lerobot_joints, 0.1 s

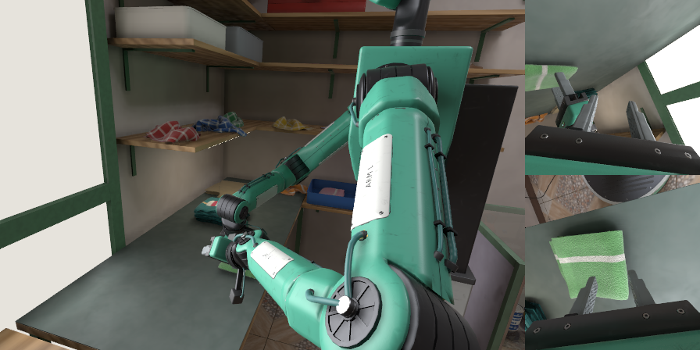R joints 44 -1 -84 79 39 -103 74, 444 72 860, 2 -30 -95, -7 95 -30, 48. L joints -8 63 -41 125 -18 -22 28, 439 235 966, 74 -47 -48, 67 55 50, 46. Torso joints 825. Base. Camera 107 832 1387, 32 -90 -28, -94 -35 5
{"right_j1.pos": 44.3, "right_j2.pos": -0.7, "right_j3.pos": -84.5, "right_j4.pos": 78.5, "right_j5.pos": 39.2, "right_j6.pos": -102.8, "right_j7.pos": 74.0, "right_grip.pos": 44, "left_j1.pos": -7.6, "left_j2.pos": 63.0, "left_j3.pos": -41.0, "left_j4.pos": 125.3, "left_j5.pos": -17.7, "left_j6.pos": -21.6, "left_j7.pos": 28.2, "left_grip.pos": 41, "t1.pos": 824.9, "forward.pos": 0.0, "left.pos": 0.0, "turn_left.pos": 0.0}

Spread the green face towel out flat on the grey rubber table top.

{"right_j1.pos": 43.9, "right_j2.pos": -0.7, "right_j3.pos": -84.8, "right_j4.pos": 77.6, "right_j5.pos": 38.8, "right_j6.pos": -101.7, "right_j7.pos": 73.7, "right_grip.pos": 44, "left_j1.pos": -7.6, "left_j2.pos": 63.0, "left_j3.pos": -41.0, "left_j4.pos": 125.2, "left_j5.pos": -17.7, "left_j6.pos": -21.6, "left_j7.pos": 28.2, "left_grip.pos": 41, "t1.pos": 824.8, "forward.pos": -0.1, "left.pos": 0.0, "turn_left.pos": 0.0}
